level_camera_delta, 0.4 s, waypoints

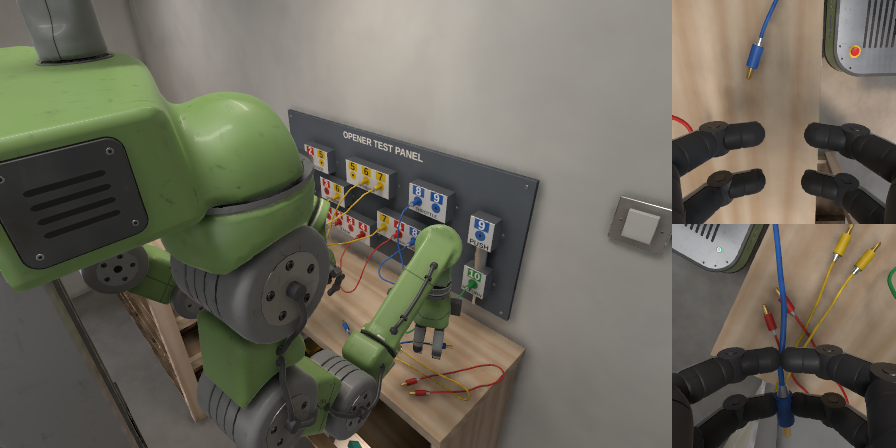R 158 669 601, -1 100 0, 31 1 95, 0, tips 19 -9 130, 18 5 129, -18 11 131, -18 -12 132. L -82 708 823, 0 100 1, -79 0 -62, 24, tips 19 20 131, 18 -20 131, -18 -20 131, -18 20 131. Base. Camera 805, -3 51 86, 100 6 0

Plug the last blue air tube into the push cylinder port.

R502502498499501499500t500508495i500488492m500481489r500520488 L519501488499498500501t500500500i500500500m500499500r500501500 B500500500
